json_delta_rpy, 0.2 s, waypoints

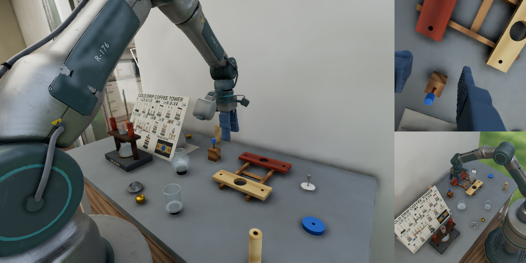R 639 -27 135, -2 -3 -100, -100 4 1, 65. Base. Camera -23 -320 423, 79 51 -34, 52 -85 -7

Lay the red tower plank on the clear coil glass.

{"arm": {"position": {"x": 14.9, "y": -46.1, "z": -31.0}, "rotation": {"roll": -0.3, "pitch": -0.4, "yaw": -3.5}, "grip": 0.74}, "base": {"forward": 0.1, "left": 0.2, "turn_left": 0.0}}
